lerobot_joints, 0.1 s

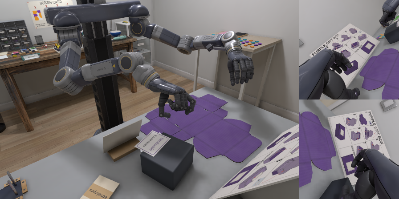R joints 19 70 -57 62 40 -50 -13, 748 -109 116, 48 -16 -86, 72 64 28, 29, tips 16 16 107, 16 77 107, 6 44 74, -10 40 66, -21 39 60. L joints 34 72 -52 45 103 -52 -57, 742 214 139, 40 -37 -84, -62 57 -54, 52, tips 15 -14 124, 21 -80 125, 4 -81 126, -12 -81 122, -28 -82 110. Torso joints 465. Base. Camera 1104 -466 473, -71 50 -50, 60 80 -5
{"right_j1.pos": 19.5, "right_j2.pos": 70.2, "right_j3.pos": -56.7, "right_j4.pos": 61.6, "right_j5.pos": 40.4, "right_j6.pos": -50.1, "right_j7.pos": -13.0, "right_grip.pos": 30, "right_thumb_x.pos": 16.3, "right_thumb_y.pos": 16.4, "right_thumb_z.pos": 106.7, "right_index_x.pos": 16.0, "right_index_y.pos": 77.2, "right_index_z.pos": 107.5, "right_middle_x.pos": 6.1, "right_middle_y.pos": 43.7, "right_middle_z.pos": 74.3, "right_ring_x.pos": -10.0, "right_ring_y.pos": 40.3, "right_ring_z.pos": 66.3, "right_little_x.pos": -21.5, "right_little_y.pos": 39.0, "right_little_z.pos": 59.8, "left_j1.pos": 34.5, "left_j2.pos": 72.2, "left_j3.pos": -52.4, "left_j4.pos": 45.1, "left_j5.pos": 103.3, "left_j6.pos": -51.8, "left_j7.pos": -56.6, "left_grip.pos": 54, "left_thumb_x.pos": 15.1, "left_thumb_y.pos": -13.7, "left_thumb_z.pos": 124.0, "left_index_x.pos": 21.0, "left_index_y.pos": -79.8, "left_index_z.pos": 125.0, "left_middle_x.pos": 4.1, "left_middle_y.pos": -80.6, "left_middle_z.pos": 125.5, "left_ring_x.pos": -12.4, "left_ring_y.pos": -80.8, "left_ring_z.pos": 121.6, "left_little_x.pos": -27.7, "left_little_y.pos": -82.5, "left_little_z.pos": 109.6, "t1.pos": 465.2, "forward.pos": 0.0, "left.pos": 0.0, "turn_left.pos": 0.0}

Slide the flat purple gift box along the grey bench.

{"right_j1.pos": 19.5, "right_j2.pos": 71.2, "right_j3.pos": -56.3, "right_j4.pos": 61.9, "right_j5.pos": 41.0, "right_j6.pos": -51.2, "right_j7.pos": -13.0, "right_grip.pos": 30, "right_thumb_x.pos": 16.2, "right_thumb_y.pos": 16.1, "right_thumb_z.pos": 106.4, "right_index_x.pos": 16.0, "right_index_y.pos": 77.8, "right_index_z.pos": 107.6, "right_middle_x.pos": 6.1, "right_middle_y.pos": 43.7, "right_middle_z.pos": 74.9, "right_ring_x.pos": -10.0, "right_ring_y.pos": 40.3, "right_ring_z.pos": 66.5, "right_little_x.pos": -21.3, "right_little_y.pos": 39.0, "right_little_z.pos": 59.9, "left_j1.pos": 34.6, "left_j2.pos": 73.2, "left_j3.pos": -52.4, "left_j4.pos": 45.6, "left_j5.pos": 103.1, "left_j6.pos": -52.2, "left_j7.pos": -55.2, "left_grip.pos": 54, "left_thumb_x.pos": 15.3, "left_thumb_y.pos": -13.4, "left_thumb_z.pos": 124.0, "left_index_x.pos": 20.9, "left_index_y.pos": -80.0, "left_index_z.pos": 125.0, "left_middle_x.pos": 4.1, "left_middle_y.pos": -80.8, "left_middle_z.pos": 124.8, "left_ring_x.pos": -12.5, "left_ring_y.pos": -80.4, "left_ring_z.pos": 121.6, "left_little_x.pos": -27.7, "left_little_y.pos": -82.5, "left_little_z.pos": 109.6, "t1.pos": 442.8, "forward.pos": 0.0, "left.pos": 0.0, "turn_left.pos": 0.0}
